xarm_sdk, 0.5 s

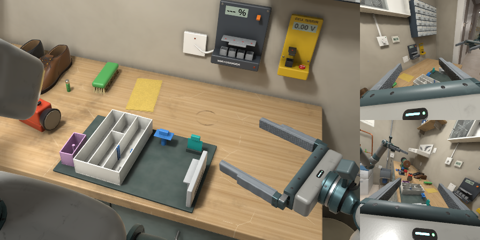R 439 -271 304, 48 88 -7, 87 -46 18, 128. L 497 301 363, 64 -76 -7, -76 -64 3, 128. Base. Camera -114 -241 806, 75 15 -64, 23 -97 5
right.set_servo_cartesian([439.3, -270.5, 303.7, 111.9, -79.1, 129.9])
right.set_gripper_position(850)
left.set_servo_cartesian([497.2, 300.9, 363.5, 159.4, -85.6, -29.3])
left.set_gripper_position(850)
base.move(0.0, 0.0, 0.0)

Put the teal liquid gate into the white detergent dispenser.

right.set_servo_cartesian([470.0, -261.3, 293.7, 151.0, -76.9, 88.6])
right.set_gripper_position(804)
left.set_servo_cartesian([497.5, 300.9, 363.5, 159.3, -85.7, -29.2])
base.move(0.1, 0.0, 0.0)
